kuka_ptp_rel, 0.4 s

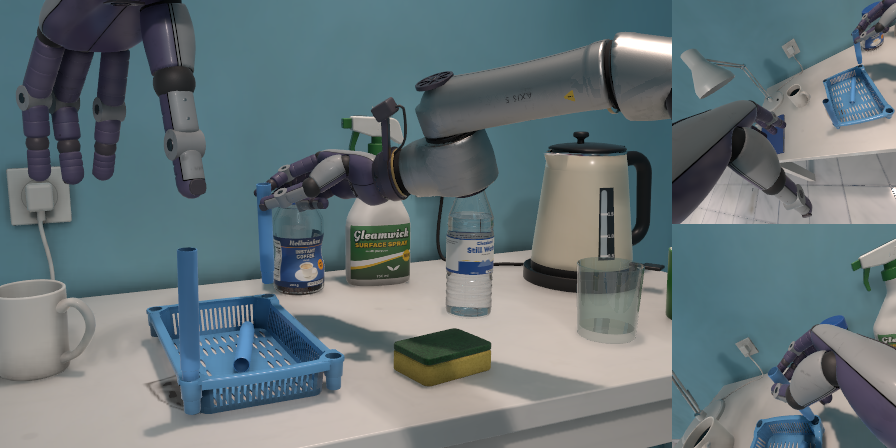R joints -10 78 27 48 8 0, 864 -5 175, 46 80 -39, 88 -45 13, 14, tips 17 37 137, 24 67 137, 6 66 137, -11 28 72. L joints -3 15 110 -56 27 48, 553 309 261, 0 0 -100, -99 -12 0, 106, tips 17 12 136, 28 -115 137, 5 -116 138, -18 -116 134. Camera 105 503 310, 76 -62 -18, -63 -77 -1

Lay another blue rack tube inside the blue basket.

R: PTP_REL {A1 -0.48, A2 -2.44, A3 2.25, A4 6.26, A5 4.53, A6 -21.70}
R: GRIP(0.4)
